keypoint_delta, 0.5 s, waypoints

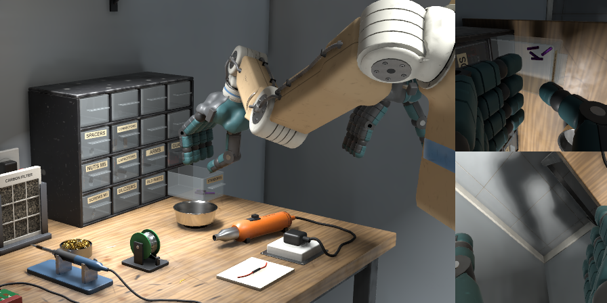R 396 386 1766, 0 100 0, -99 0 -16, 156, tips 0 -96 181, 43 93 184, 14 93 184, -14 93 184, -43 93 184. L -43 440 1808, -35 90 26, 75 43 -50, 21, tips 0 25 180, 43 -22 183, 14 -22 183, -14 -22 183, -43 -22 183. Camera 556, 0 23 97, 100 -2 0

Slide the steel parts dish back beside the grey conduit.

R501500500499500500499500500 L538504462529508463503518427t500500500m500499500r500500500l500500500
